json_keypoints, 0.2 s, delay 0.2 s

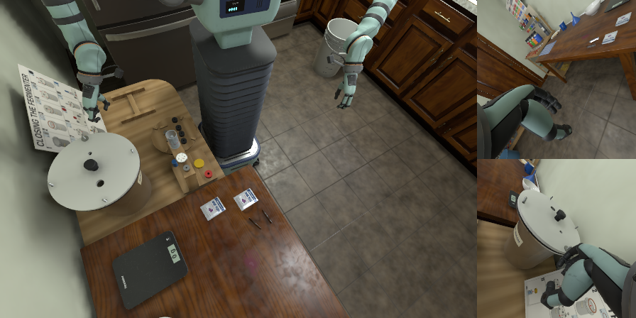R 186 -570 228, 0 0 -100, 78 -63 0, 19, tips 14 17 90, 14 61 91, 5 37 62. L 410 288 223, 0 0 -100, -97 26 0, 32, tips 13 -17 104, 17 -61 105, 3 -62 105. Base. Camera 780 -352 868, -38 23 -90, 38 92 7
{"right": {"points": [186.0, -569.5, 347.9, 170.3, -557.3, 227.9, 200.9, -581.9, 227.8], "thumb": [13.7, 17.2, 90.5], "index": [14.0, 61.5, 91.3], "middle": [5.3, 36.6, 61.9]}, "left": {"points": [409.8, 288.6, 343.0, 384.2, 295.2, 223.1, 434.8, 281.5, 223.0], "thumb": [12.5, -16.7, 104.4], "index": [17.5, -61.4, 105.1], "middle": [3.3, -62.1, 105.4]}, "base": [0.0, 0.0, 0.000]}

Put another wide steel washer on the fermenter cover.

{"right": {"points": [175.3, -505.5, 267.8, 156.4, -498.5, 147.9, 193.4, -512.9, 147.8], "thumb": [13.3, 16.8, 90.5], "index": [14.0, 61.5, 91.2], "middle": [5.4, 36.9, 61.6]}, "left": {"points": [411.2, 287.9, 342.8, 385.4, 294.6, 222.8, 436.3, 280.8, 222.7], "thumb": [12.5, -16.4, 103.7], "index": [17.4, -61.3, 105.0], "middle": [3.3, -62.3, 105.4]}, "base": [-0.1, 0.0, 0.000]}
